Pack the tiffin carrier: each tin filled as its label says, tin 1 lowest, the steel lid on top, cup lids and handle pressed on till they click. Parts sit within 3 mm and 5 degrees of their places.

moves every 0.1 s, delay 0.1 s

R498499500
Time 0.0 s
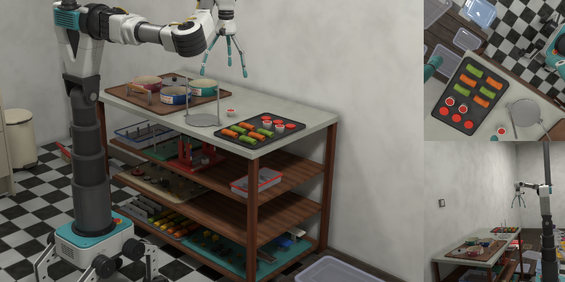C523 R513667826500600500424500566175t500404700i583548700m417548700e480616743

B502504500
B507513500
B513526500
B519539500
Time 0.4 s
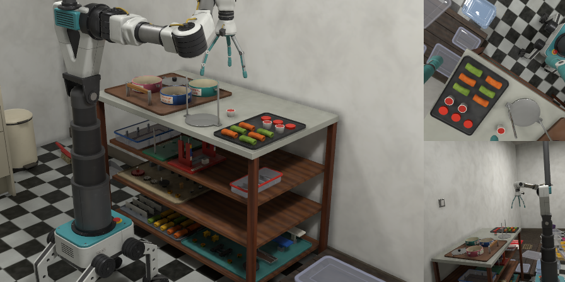C523 R513668830499600501424499566175t500404700i583548700m417548700e479616749

B524550500
B527555499
B528557499
B528554500
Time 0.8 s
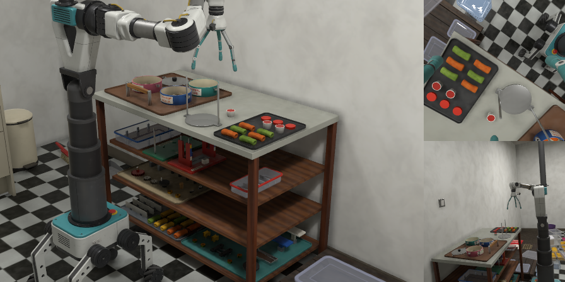C523 R501667854500600500424500566175t500404700i583548700m417548700e469616772

B525548500
B521539500
B515528500
B508515500
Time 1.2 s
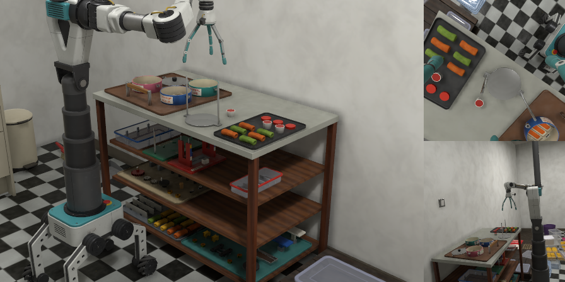C523 R493667873500600499425501566175t500404700i583548700m417548700e461616789

hold
hold
hold
hold
